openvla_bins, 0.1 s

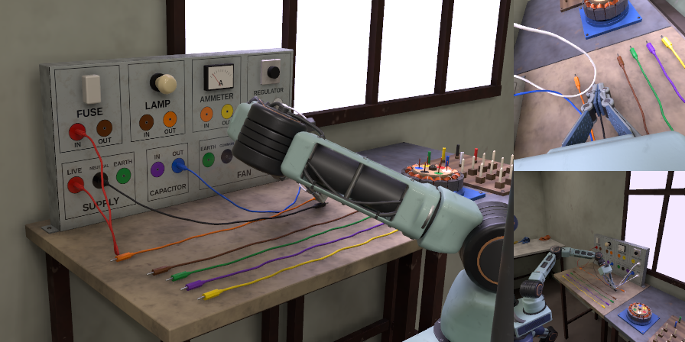R 144 53 1507, 54 57 62, 62 23 -75, 0. Base. Camera 504, 2 -96 -28

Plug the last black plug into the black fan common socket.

126 128 130 128 128 128 0 128 128 128
